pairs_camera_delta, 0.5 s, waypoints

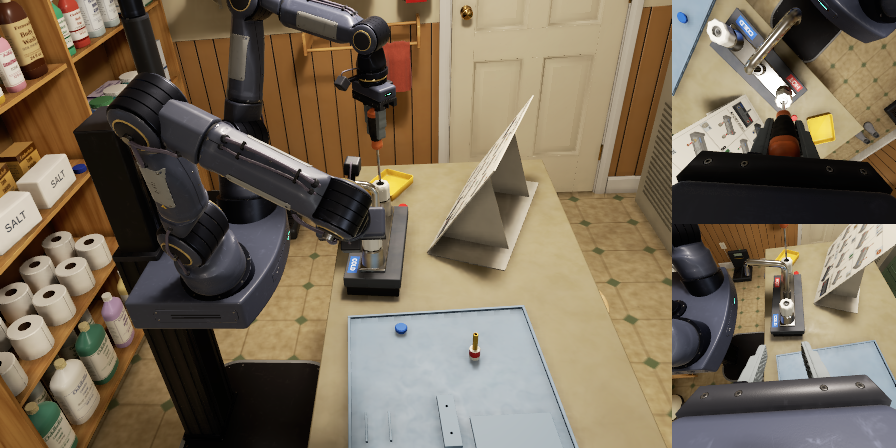R 38 17 998, 13 17 98, 99 -3 -13, 48. L 95 -220 1308, 10 82 56, -54 -43 72, 29. Base. Camera 867, -10 -82 -57

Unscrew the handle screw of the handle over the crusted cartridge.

R: position x=+0 y=+0 z=+0 | L: position x=+2 y=-1 z=+1 rotation rx=+6.6 ry=+55.8 rz=+38.8 grip=-29 | base forward=+0 left=+0 turn_left=+0.0
